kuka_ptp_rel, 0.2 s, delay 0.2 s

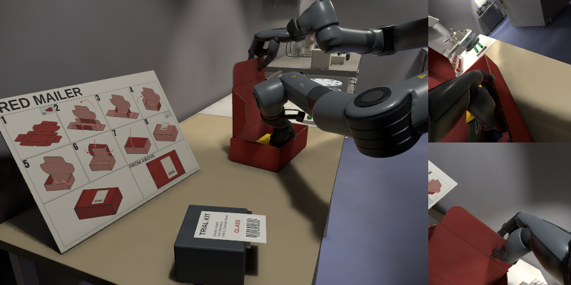R joints 58 52 -58 114 17 -82 79, 656 -112 265, 41 -7 -91, 90 -13 42, 3, tips 17 32 124, 24 58 125, 6 44 75, -13 40 67. L joints 52 32 -58 88 83 -62 -44, 545 -32 20, 4 2 -100, 12 99 2, 72, tips 17 -3 124, 28 -91 125, 6 -91 125, -13 -40 67. Torso joints 689. Base. Camera 354 867 404, 39 -85 -36, -91 -41 -1

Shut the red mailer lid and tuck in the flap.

R: PTP_REL {A1 -3.13, A2 0.84, A3 -2.87, A4 2.81, A5 -11.99, A6 0.42, A7 5.07}
R: GRIP(0.0)
R: SET_thumb({thumb_x 0.0, thumb_y 3.1, thumb_z -0.9})
R: SET_index({index_x -0.8, index_y -3.7, index_z -1.2})
L: PTP_REL {A1 0.02, A2 -0.02, A3 -0.02, A4 0.01, A5 -0.03, A6 0.00, A7 0.06}
L: GRIP(73.2)
